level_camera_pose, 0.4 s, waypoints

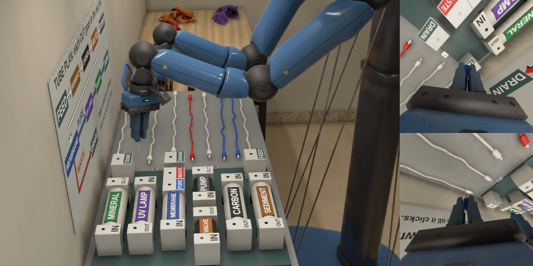R -195 703 1490, -32 88 -35, 71 -2 -71, 13. L -187 689 1265, -13 99 -9, -78 -16 -61, 13. Base. Camera 848, -1 48 88, 100 3 0
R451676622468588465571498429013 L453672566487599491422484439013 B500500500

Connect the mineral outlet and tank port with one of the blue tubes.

R443673588468588465571498429000 L443672544468594516442494419000
